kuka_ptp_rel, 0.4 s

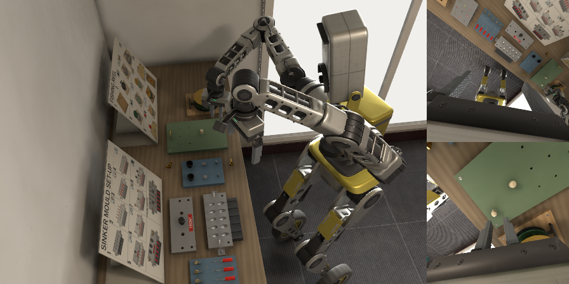R joints 64 108 -78 125 -91 75 153, 255 -444 895, 0 0 -100, 70 -71 0, 24. L joints 143 -5 -125 34 -30 115 -144, 446 41 1303, 0 0 -100, 0 -100 0, 110. Torso joints 388. Base. Camera 861 649 2166, -31 -58 -76, -86 50 -3

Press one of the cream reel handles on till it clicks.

R: PTP_REL {A1 -1.76, A2 -1.92, A3 -1.88, A4 0.55, A5 -3.00, A6 -2.64, A7 -1.52}
L: PTP_REL {A1 0.03, A2 0.07, A3 0.00, A4 0.11, A5 0.00, A6 -0.05, A7 0.01}
